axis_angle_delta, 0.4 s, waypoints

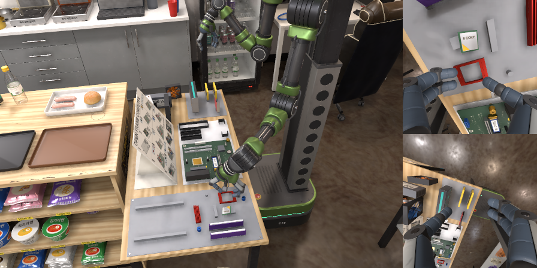R 392 -315 295, 0 0 -100, -91 -41 0, 65, tips 0 -42 145, 12 40 146, -12 40 146. L 424 538 45, -3 2 -100, 93 -37 -3, 41, tips 0 30 130, 12 -28 131, -12 -28 131. Base. Camera 577 1327 1068, -6 -75 -65, -99 11 -4

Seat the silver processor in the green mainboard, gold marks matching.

right position: 0.0 0.0 0.0; gripper: 6.5; thumb: 0.0 0.0 0.0; index: 0.0 0.0 0.0; middle: 0.0 0.0 0.0
left position: 1.4 5.6 -1.2; rotation: -0.08 -0.12 0.99 12.3; gripper: 4.1; thumb: 0.0 0.0 0.0; index: 0.0 0.0 0.0; middle: 0.0 0.0 0.0
base: 0.0 0.0 0.0
